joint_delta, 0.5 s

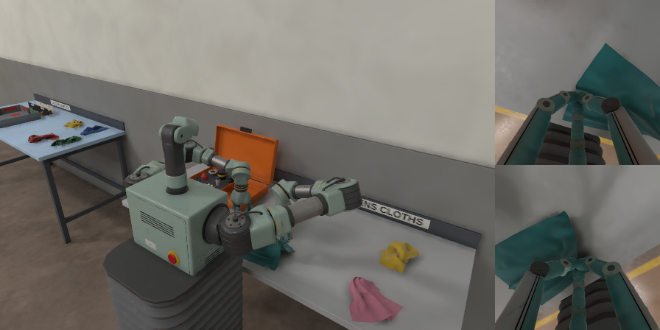R joints 102 37 -117 122 -116 83 39, 409 -167 90, 0 -2 -100, -93 -36 1, 0, tips 0 -8 144, 5 2 142, -6 6 144. L joints 91 24 -101 108 -123 97 14, 453 78 89, 1 3 -100, 77 -64 -1, 0, tips 0 8 147, 6 -3 147, -6 -3 147. Torso joints 375. Base. Camera -569 -685 966, 74 52 -43, 58 -81 1

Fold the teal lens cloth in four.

Rt500511494i488493491m513490491 Lt500495498i494503497m505504497 B500500500
